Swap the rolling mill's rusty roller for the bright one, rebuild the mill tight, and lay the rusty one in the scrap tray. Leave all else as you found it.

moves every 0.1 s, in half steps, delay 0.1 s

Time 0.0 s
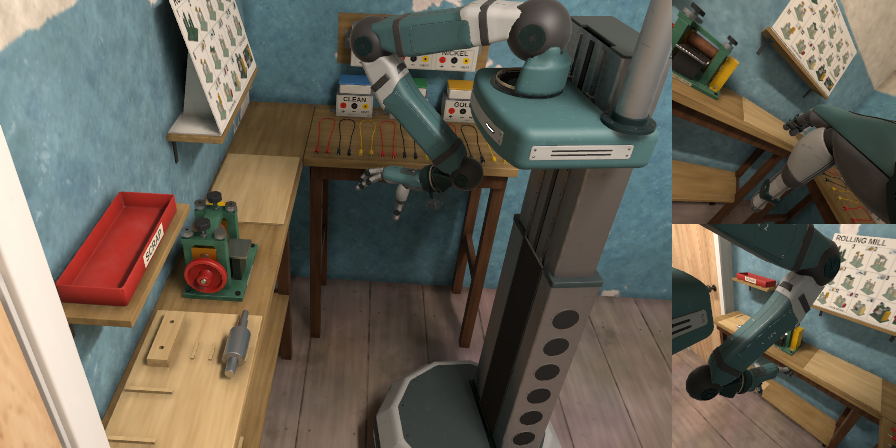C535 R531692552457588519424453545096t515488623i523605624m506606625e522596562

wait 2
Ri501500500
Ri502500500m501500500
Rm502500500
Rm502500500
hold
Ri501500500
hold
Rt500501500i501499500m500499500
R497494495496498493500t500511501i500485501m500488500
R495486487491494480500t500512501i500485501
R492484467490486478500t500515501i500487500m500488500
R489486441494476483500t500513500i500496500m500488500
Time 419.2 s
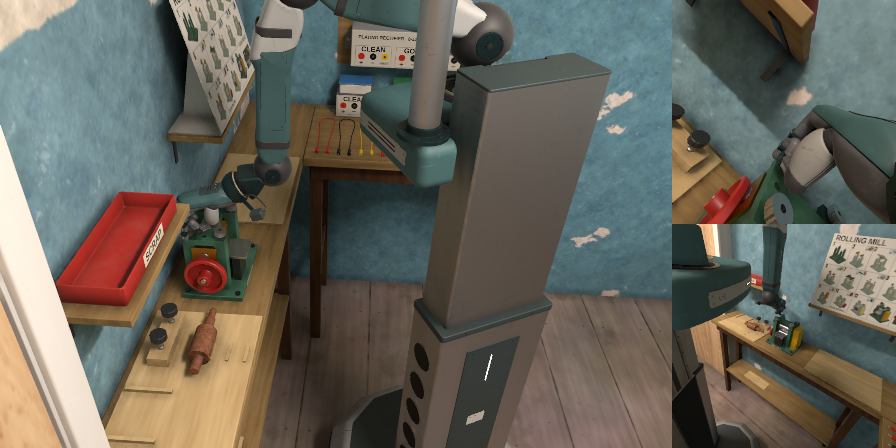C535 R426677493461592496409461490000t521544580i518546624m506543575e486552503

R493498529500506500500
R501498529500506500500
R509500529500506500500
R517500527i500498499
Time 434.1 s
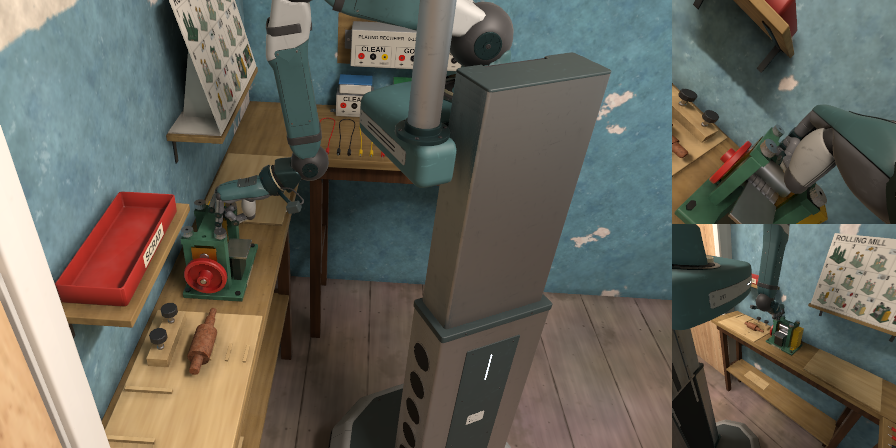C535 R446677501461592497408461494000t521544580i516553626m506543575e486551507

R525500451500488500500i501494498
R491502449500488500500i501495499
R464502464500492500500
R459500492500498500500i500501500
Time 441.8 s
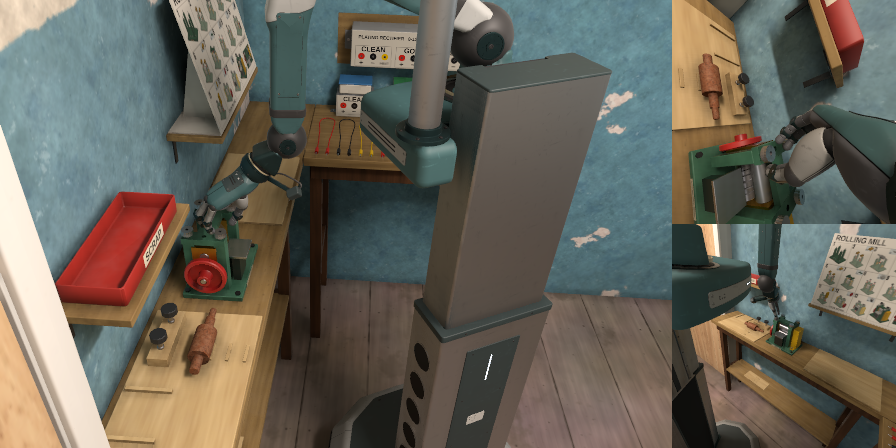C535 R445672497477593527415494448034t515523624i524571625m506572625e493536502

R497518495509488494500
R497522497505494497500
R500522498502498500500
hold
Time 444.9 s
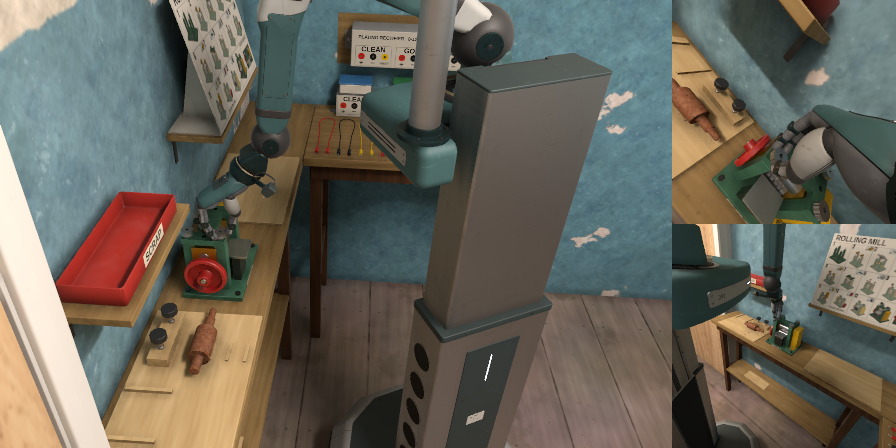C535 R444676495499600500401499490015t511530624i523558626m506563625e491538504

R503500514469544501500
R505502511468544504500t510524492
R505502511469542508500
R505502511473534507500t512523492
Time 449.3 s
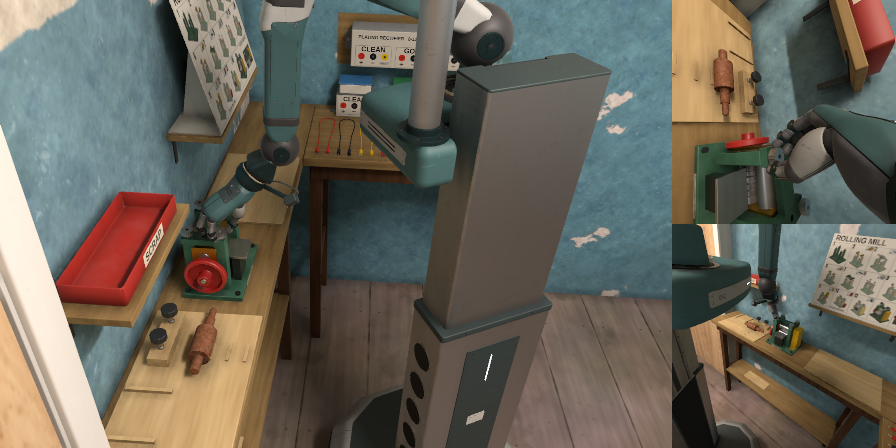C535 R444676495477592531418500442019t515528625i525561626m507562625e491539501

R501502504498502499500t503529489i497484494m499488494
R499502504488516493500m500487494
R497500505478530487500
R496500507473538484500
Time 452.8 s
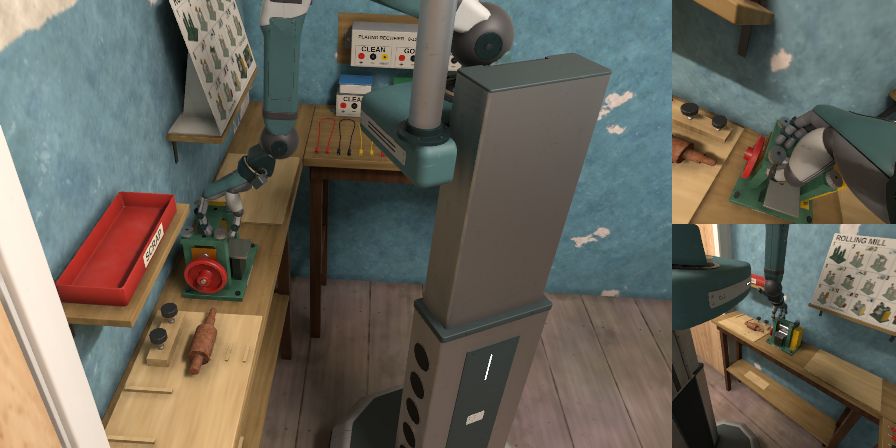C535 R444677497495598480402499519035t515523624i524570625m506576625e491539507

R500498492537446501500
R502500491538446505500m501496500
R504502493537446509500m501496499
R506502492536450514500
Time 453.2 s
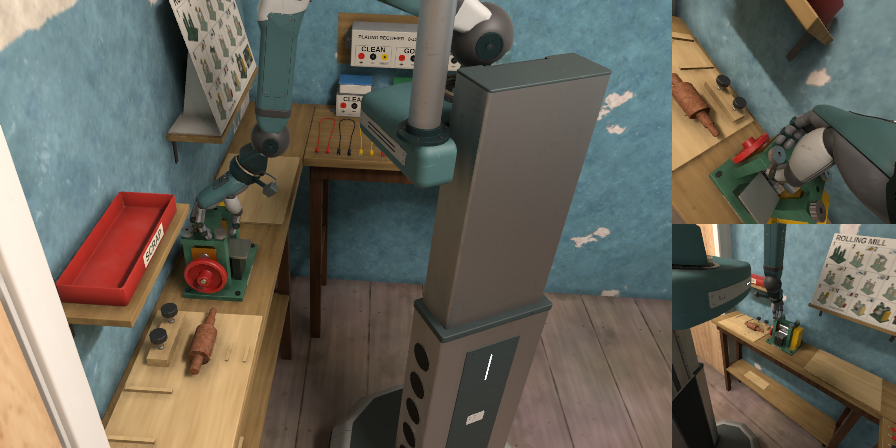C535 R444676496497600509403500477034t515523624i524570625m506574626e492538504

R507502494532454515500
R505500495526466512500
R501500498515478511500
R502500500508490506500
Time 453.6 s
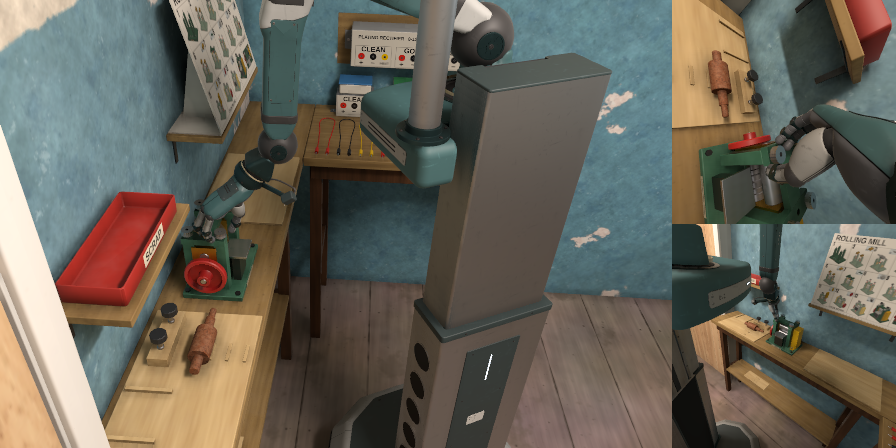C535 R445677496482594529416500446032t515523624i524570625m507571625e491539501

hold
hold
Rt500504500i500496500m500496500
hold
Rt500504500i500496500m500496500
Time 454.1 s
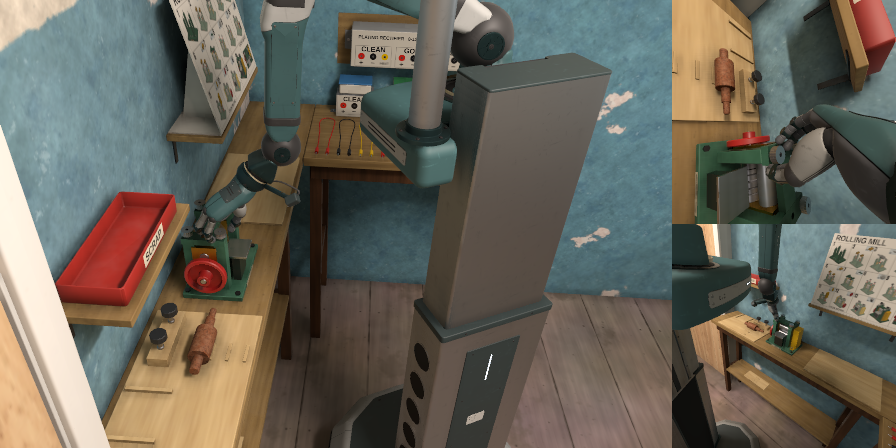C535 R445677496478592531418500442031t515524624i524570625m507570625e491539501

R500500500t500504500i500496500m500496500
Ri500496500m500496500
Rt500504500i500496500m500496500
Rt500499500i500495500m500495500
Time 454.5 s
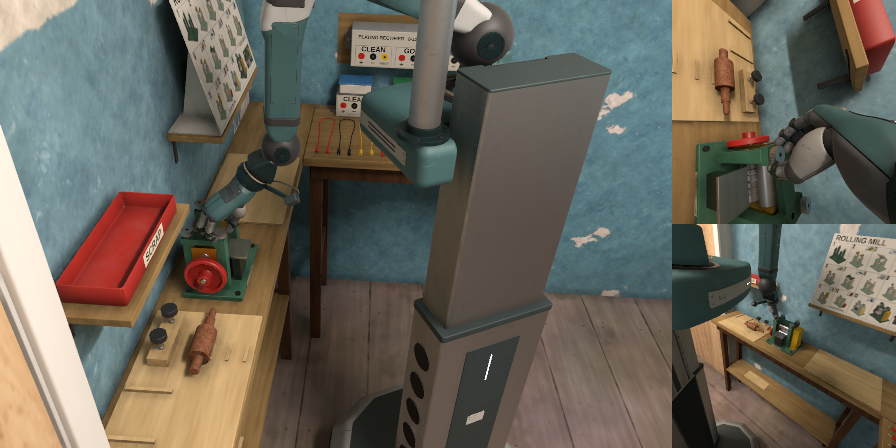C535 R445676496478592531418500442021t515529624i524564626m507564625e491539501

Rt501504499i499498499m500498499
Rt502514496i499493498m499495497
Rt503524492i498490496m499491495
R500500502498502499500t503525491i498488496m499489495
R499500502488516493500i498487496
R497498505478530487500t503524491m500489496
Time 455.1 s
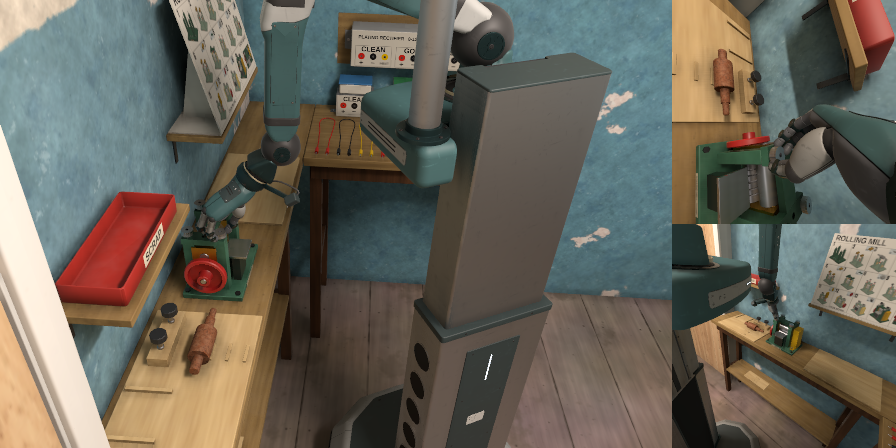C535 R445677496479593530417499444017t514531624i524563625m506562624e491539501

R495498505474538486500
R496498507472540486500t506524491
R496498507470542489500
R498498507469544493500
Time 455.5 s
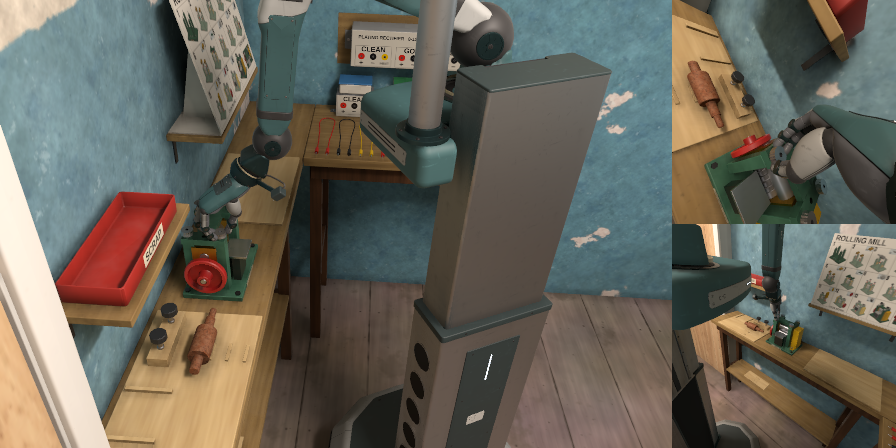C535 R444677496495599513405500470016t511531624i524561625m507563625e492538503

R498498509470544495500
R500500508470544497500t512525491m499488495
R500500510469544499500
R500500510469544501500
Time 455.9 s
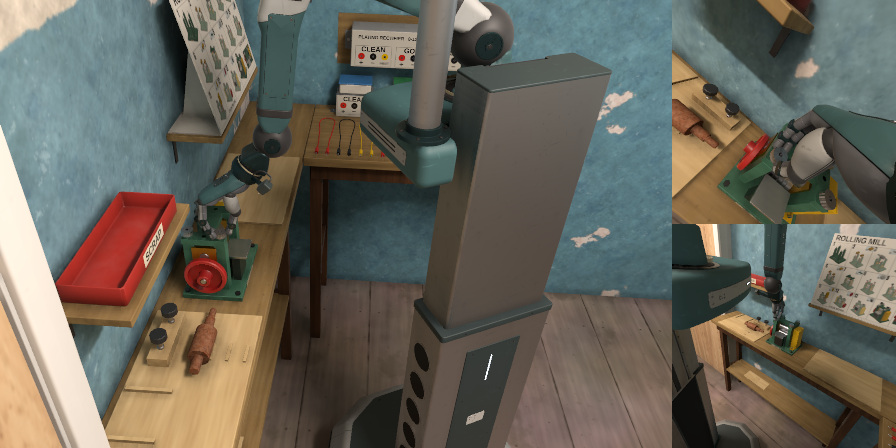C535 R444676496499600491400499503016t509531623i524560625m508564625e491538505

R503502512468542506500
R505502513469540508500t510524491i498492497m498485494
R505502511475532506500
R502502510481524505500
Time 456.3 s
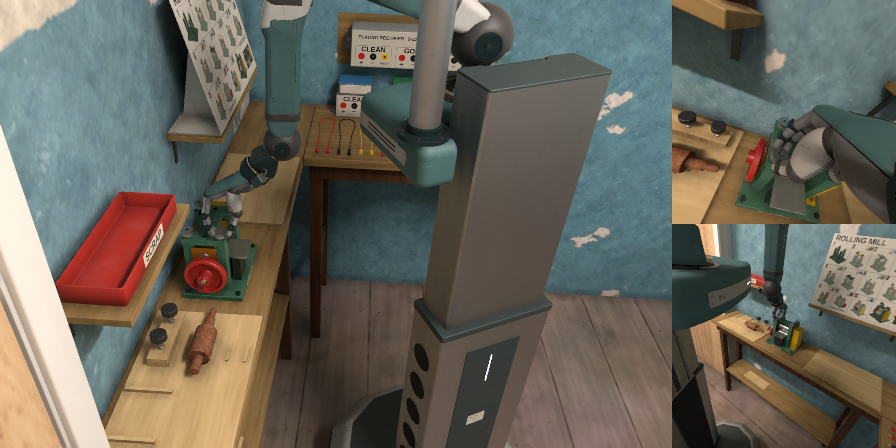C535 R444676496489595470405499533015t511532623i525560625m507564625e490540507

R502502508488514503500t513523491i497490496
hold
R501502504
hold
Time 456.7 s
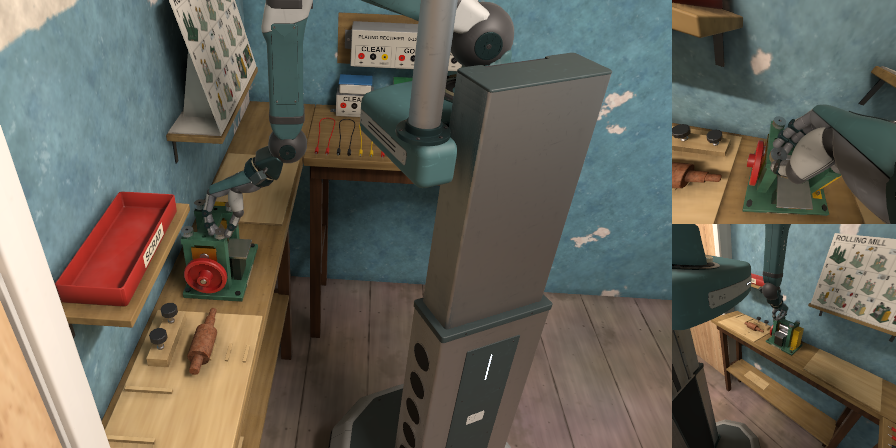C535 R444676497484592465408500540016t511532623i524562625m507563625e489542507

Rt510518494i498491497m499491496
R500502502t504506499i499497499m500497499
Rt500499500i500501500m500501500
Rt500497500i500503500m500503500
Rt500495500i500505500m500505500
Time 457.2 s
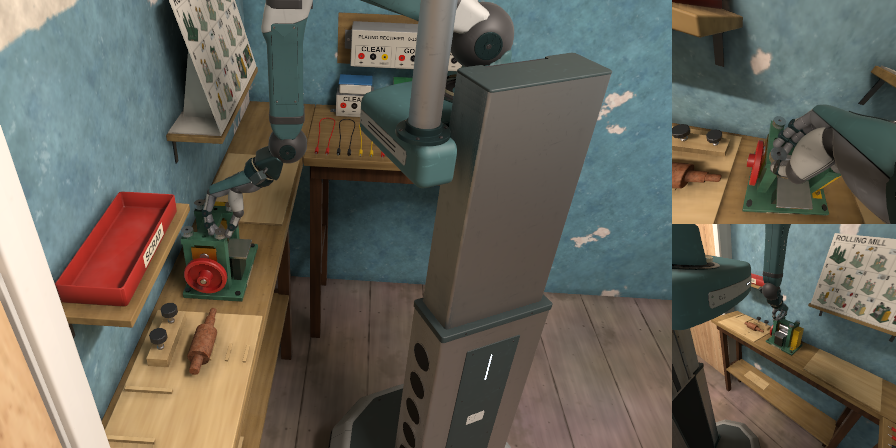C535 R445676497484592465408500540017t511531624i524563625m507563624e489542507

Rt503493500i500508500m500509501
Ri500506500m499509502
Rt503497501i500503500m499508502
Rm499506501
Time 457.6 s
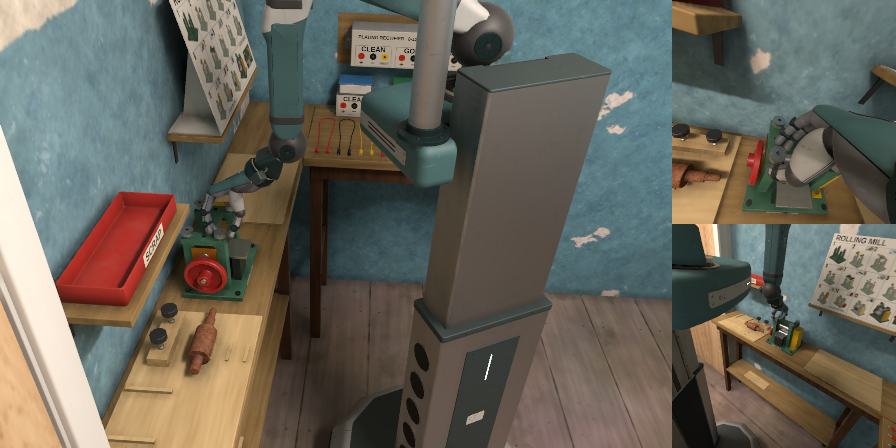C535 R445676497485592465409500540031t513524624i524570625m507569625e489542508

Rm500506501
Rt501500500m500506501
hold
R498500500
R499498502t500499500i500501500m500506502
R499482504504496501500m500506502
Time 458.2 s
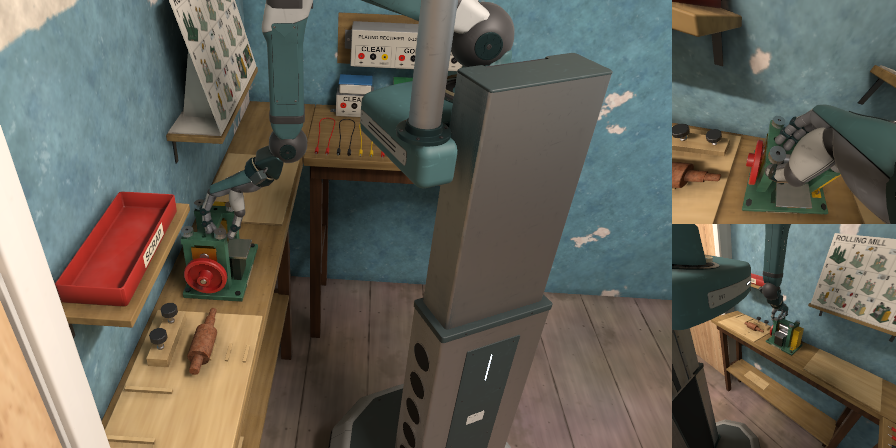C535 R445676497484592465409500540033t515523624i524571625m506572625e489541508

R501466506508492500500
R503472512516486500500m500497500
R505486519523478501500m500495499
R504492524527476502500m500495499
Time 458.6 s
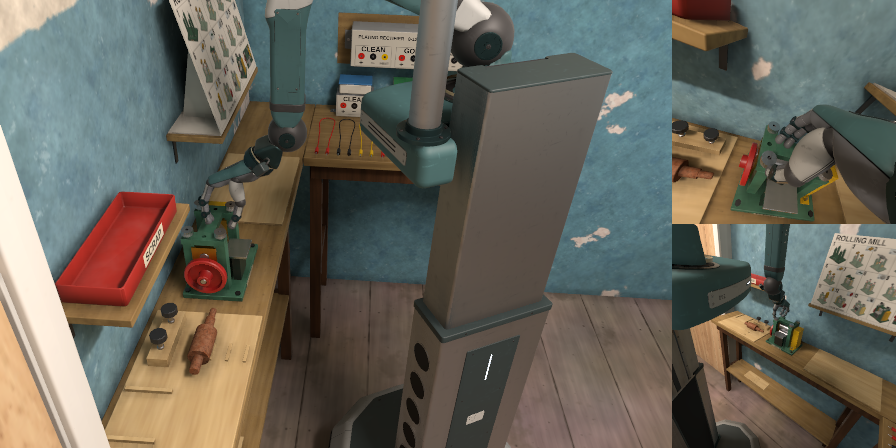C535 R445671500487595472405496532036t515522624i524572625m506576626e492536509

R502494526527476500500
R502496526527476500500
R504496524527474502500
R504496524527476500500
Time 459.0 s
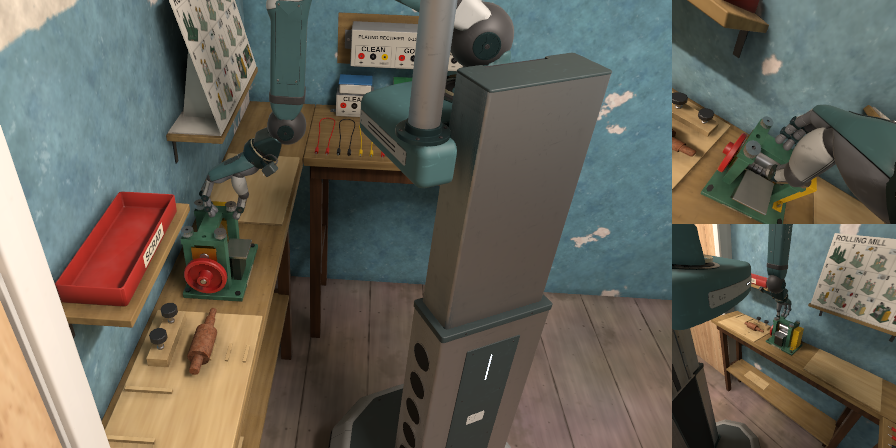C535 R446670506490599490401491512035t515522624i524572625m506572625e493534511

R502498526527476500500
R502500526527476500500
R502500524525476500500
R502502524527476500500
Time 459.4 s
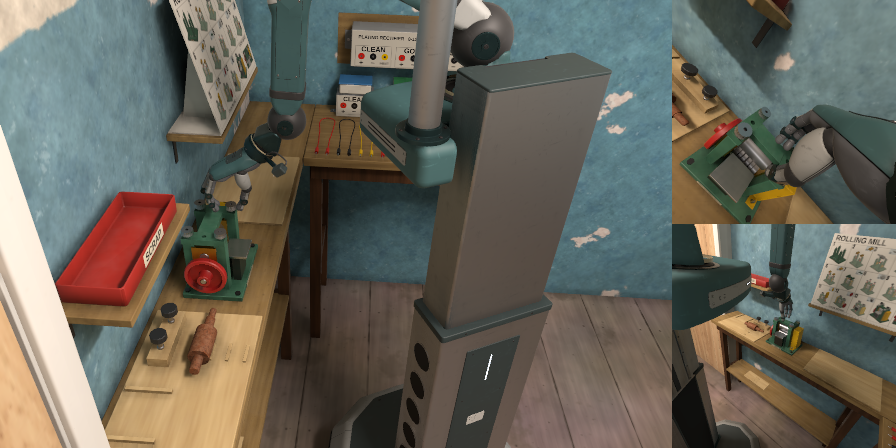C535 R447670512491599508401491491035t515522624i524572625m506572625e494533513

R500504525527474500500
R498506525527476500500
R498508525525476500500
R499516523522478499500
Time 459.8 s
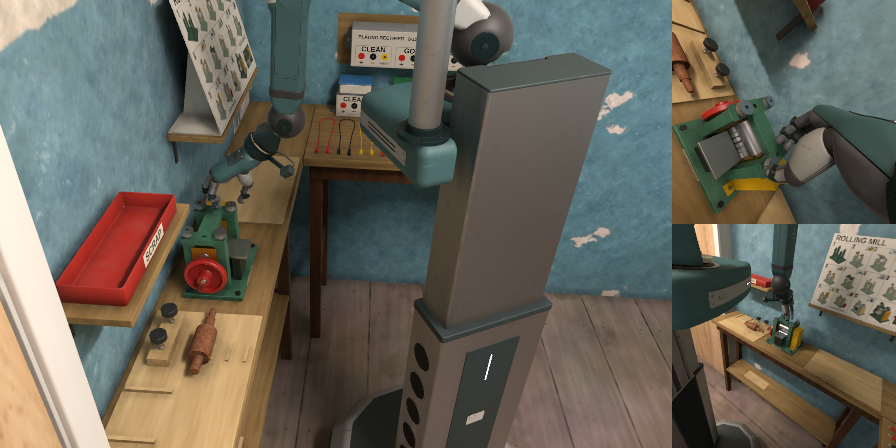C535 R446671518488596526404495471035t515522624i524572625m506572625e494533516

R500524518518482500500
R501526512510490500500
R501522504
R500512500
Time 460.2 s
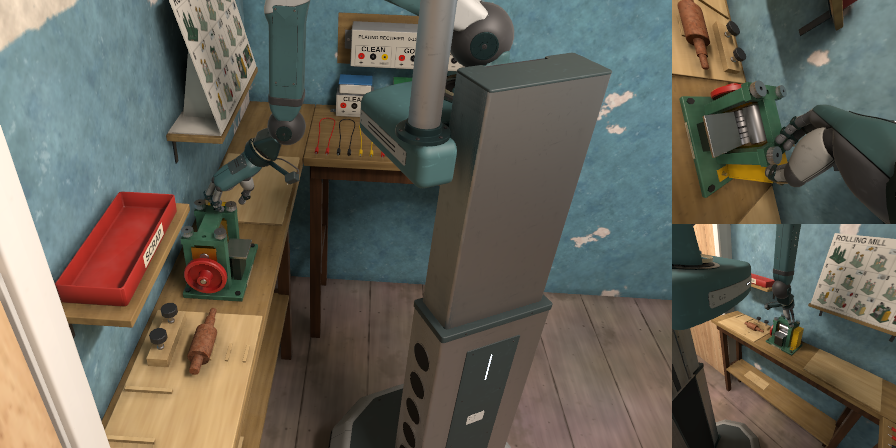C535 R446676522485592535408500461035t515522624i524572625m506572625e491538517

R502504500500500500500
hold
hold
Rt500505500i500496500m500495500
hold
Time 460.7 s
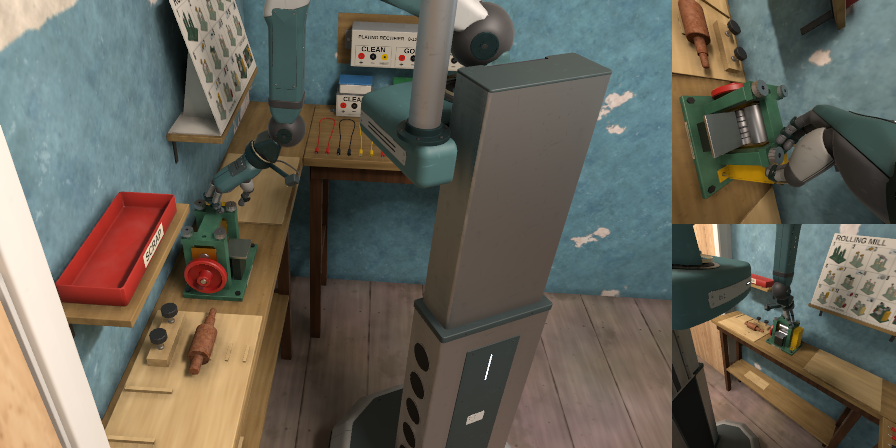C535 R446676522484592535408499461034t515522624i523571625m506572625e491539517

Ri500496500m500495500
Rt500504500i500495500m500495500
Rt500504500i500495500m500495500
Rt500504500m500495500
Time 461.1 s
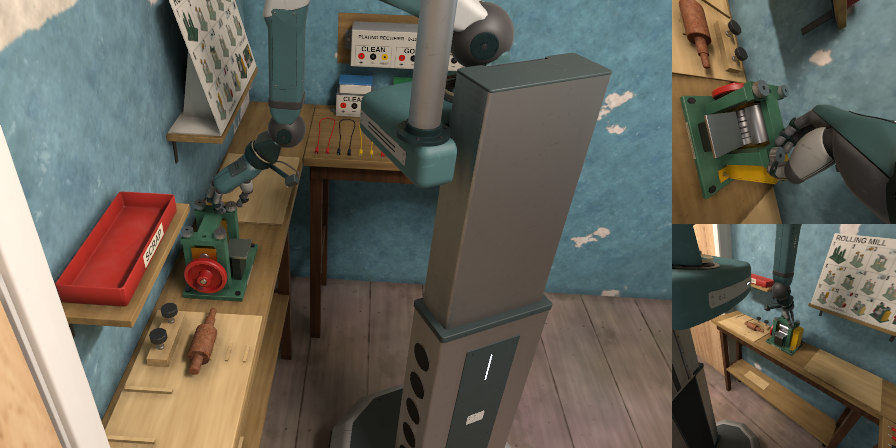C535 R446676522485592535408500461024t515528624i524567626m506565626e491539517

Rt500499500i500494500m500495500
R501502504i500493500m500500499
Ri500493499
Ri500491499
Ri500491499
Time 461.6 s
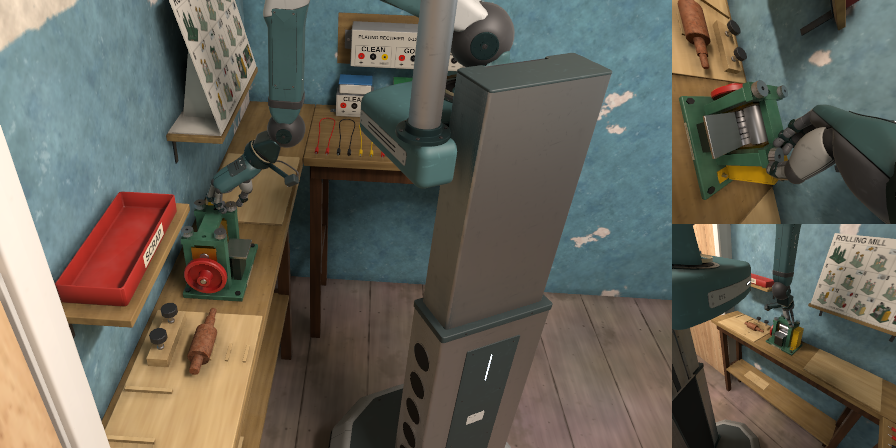C535 R446676521484592535408499461022t515526625i524564627m506563625e491539517

hold
Rt500503499i499495498
Rt501513497i498492497m500496499
Rt502523493i497487495m500492497
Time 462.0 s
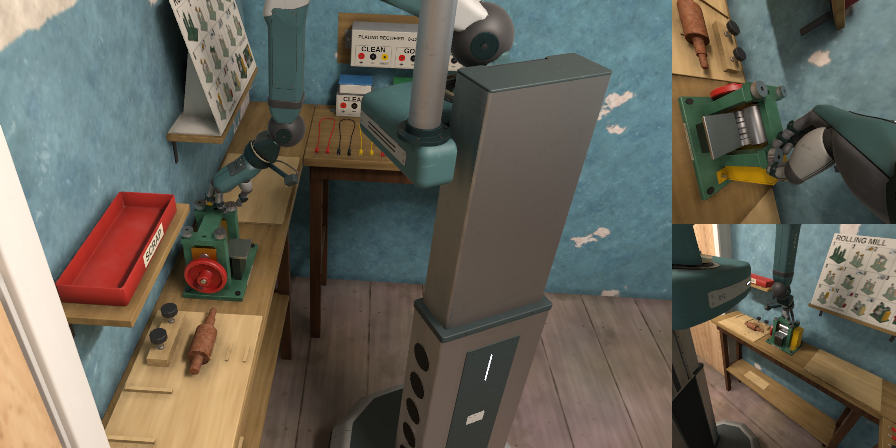C535 R446676521484592535408499461021t515527625i525561627m506563625e491539517

Rt503528491i496483494m500489496
R501504506493508496500
R500502506482524492500t504526491i496482494m499490496
R498502509473536490500i497483494
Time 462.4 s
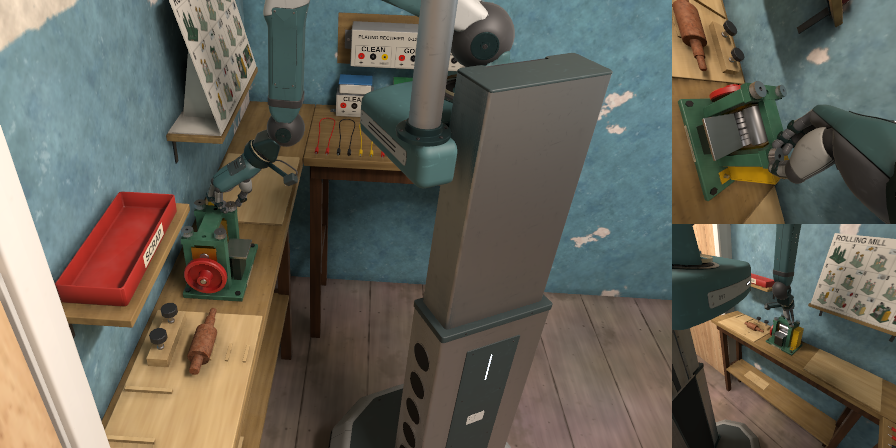C535 R446676521487594532406499465016t513529624i524560626m506561624e491539517

R499502511469540491500
R499500511469542493500
R500500510468544498500t509526491i496485494
R500500510469544499500
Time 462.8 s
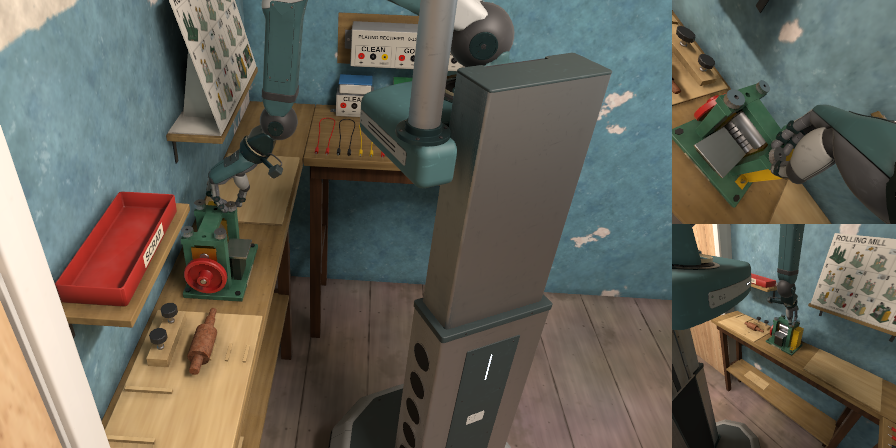C535 R446676522499599511400499495015t510530624i525559626m506561624e492537519

R502500510469544501500
R502502510470544505500t512526491m500488495
R504502509471544507500
R504502509469544510500
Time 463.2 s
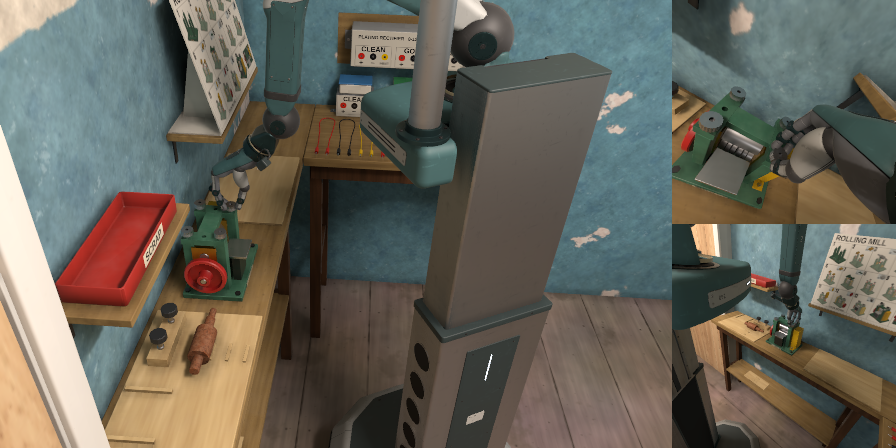C535 R446676522496599489404499528014t512531624i525558626m506563625e492538521

R507502511470542514500
R507502511475536514500
R506502509478528512500
R504502507485518508500t512524491i495485494m499486494
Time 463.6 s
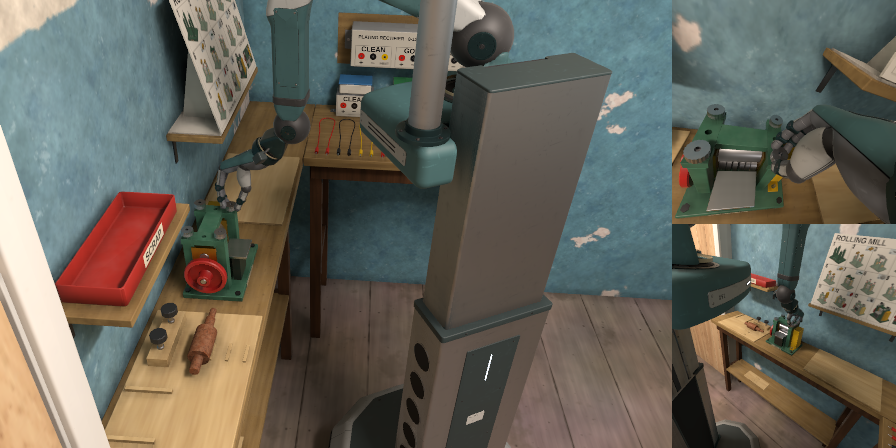C535 R446676522481594472416499554014t510532624i526558626m506563625e491540523

R504502507
R504502507498504500500
Rt515524491
hold
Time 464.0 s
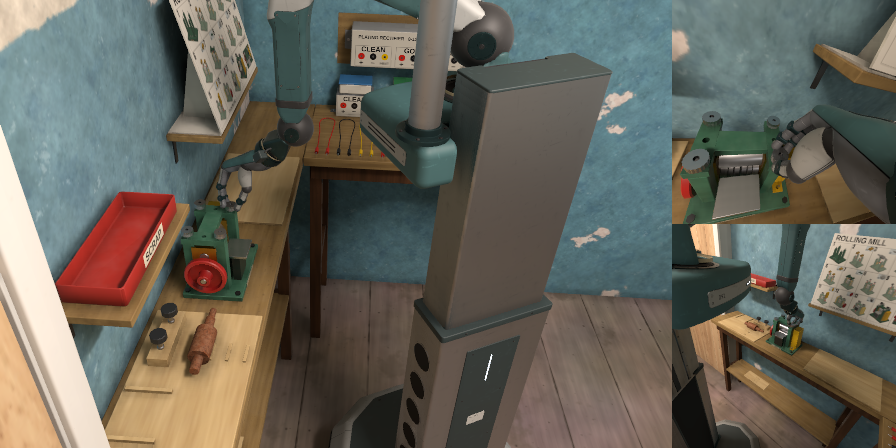C535 R446676522478592469418500558014t510532624i525559626m506563624e490541524

Rt508512497i498492497m500493498
Rt499500500i500499500m500500501
Rt500498500i500502500m500502500
Rt500496500i499504500m500504500
R502502501t502492500i499512499m500510500
Rt504493500i500511498m500507500
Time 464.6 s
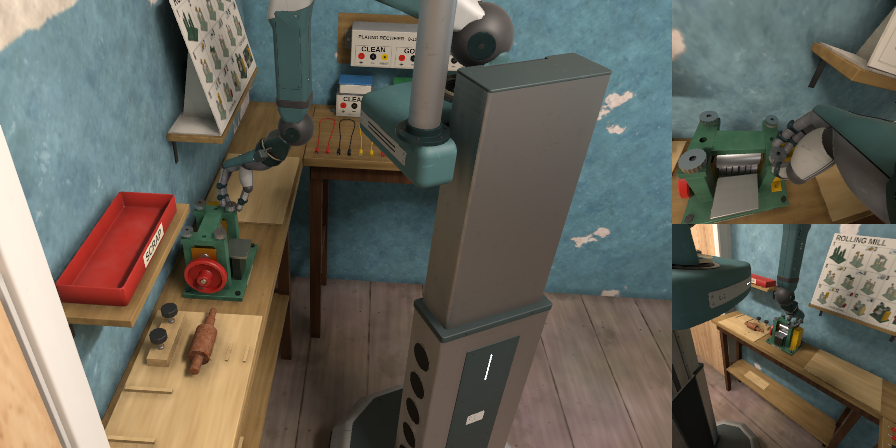C535 R446677523478592469419500559020t509529624i525563627m506565625e490541524

Rt504496500i499508498m500503500
Rt504499500i499501499m500499500
R498498500507490496500
R495498497520474489500i500498501
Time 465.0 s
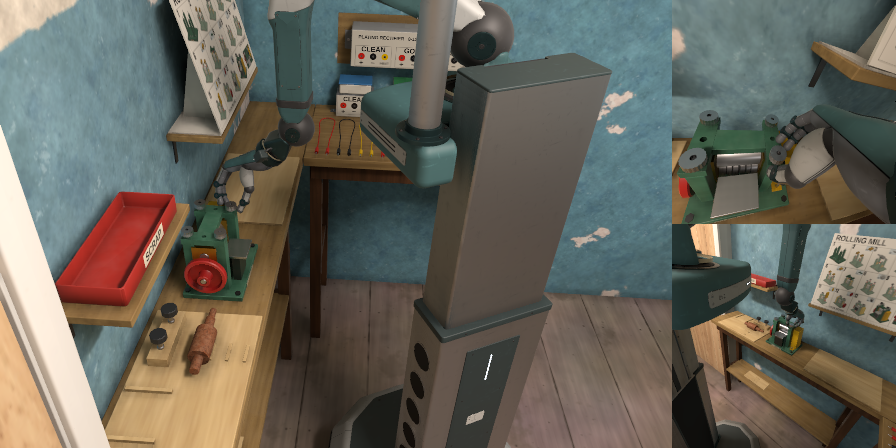C535 R446677523478592469419500559034t513523624i524572625m506571625e490542524

R495498495529460485500
R497498495535452485500
R496498493538448487500
R496498493537446491500
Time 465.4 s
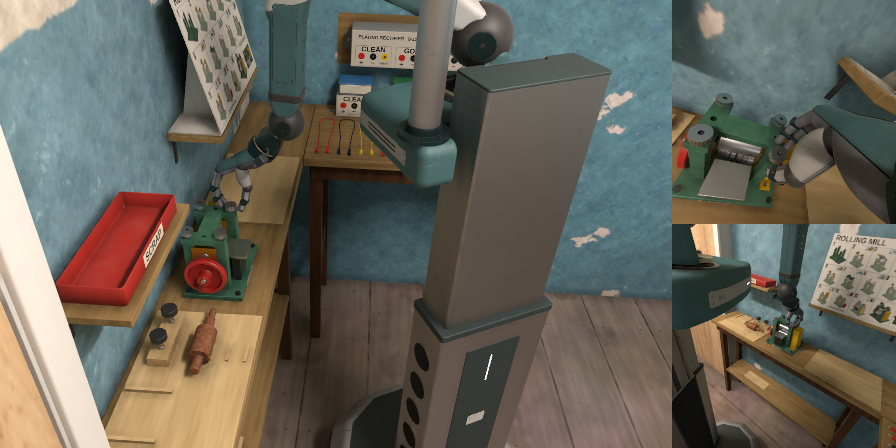C535 R446677523493599485406499534033t515523624i524571626m506570625e491539522

R500500492538446495500
R502500491539446499500
R502500493538448503500
R504502493537450507500
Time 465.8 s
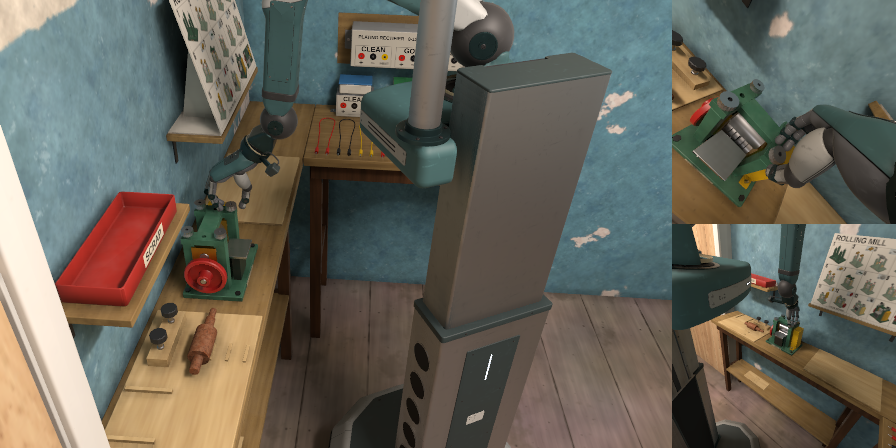C535 R446676522499599513400500493033t515523624i524570626m506570625e492537520

R504502493531460509500
R505504495522472507500
R503504497513484503500
hold
